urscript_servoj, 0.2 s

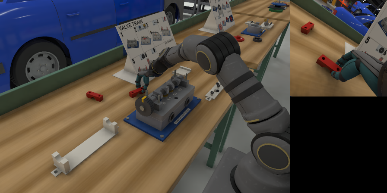R joints 8 47 -26 79 64 35 -49, 611 -190 870, 5 20 -98, 96 -26 0, 17, tips 13 25 104, 18 54 105, 3 55 105. Torso joints 505. Base. Camera 114 477 1388, 48 -68 -56, -80 -59 3
servoj([0.1478, 0.8144, -0.4502, 1.3780, 1.1117, 0.6083, -0.8557])
rq_move(202)
set_thumb([0.013, 0.025, 0.104])
set_index([0.018, 0.054, 0.105])
set_middle([0.003, 0.055, 0.105])
set_torso([0.505])
set_base([0.000, 0.000, 0.0000])

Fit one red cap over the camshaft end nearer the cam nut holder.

servoj([0.1366, 0.7892, -0.4711, 1.3755, 1.0838, 0.6334, -0.8231])
rq_move(248)
set_thumb([0.015, 0.044, 0.098])
set_index([0.017, 0.041, 0.101])
set_middle([0.004, 0.047, 0.102])
